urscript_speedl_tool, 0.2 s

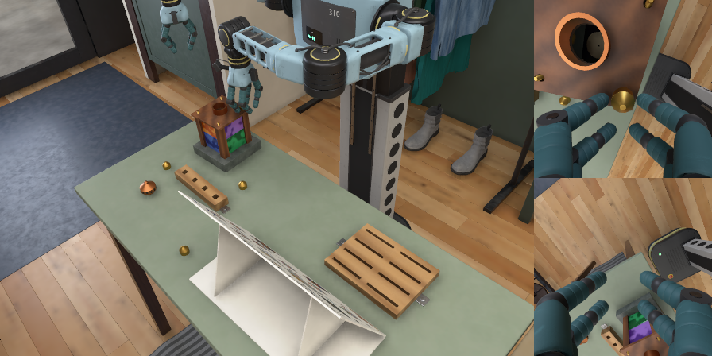R -332 645 1351, 0 100 0, 98 0 20, 34, tips 18 -25 132, 19 26 131, -19 25 131, -19 -25 131. L -127 729 1106, 1 100 -1, 51 0 86, 28, tips 18 22 131, 19 -22 131, -19 -15 129, -19 15 129. Base. Camera 895, -6 67 74, 100 10 0

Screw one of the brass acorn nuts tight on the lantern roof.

speedl(in_tool([0.000, 0.000, 0.000, 0.00, 0.00, 0.00]), a=5) # right
rq_move(178) # right
set_thumb([0.000, 0.000, 0.000]) # right
set_index([0.000, 0.000, 0.000]) # right
set_middle([0.000, 0.000, 0.000]) # right
set_ring([0.000, 0.000, 0.000]) # right
speedl(in_tool([0.011, 0.035, -0.003, -0.04, 0.00, -2.23]), a=5) # left
rq_move(192) # left
set_thumb([0.000, 0.000, 0.000]) # left
set_index([0.000, 0.000, 0.000]) # left
set_middle([0.000, -0.010, 0.002]) # left
set_ring([0.000, 0.010, 0.002]) # left
set_base([0.000, 0.000, 0.00])
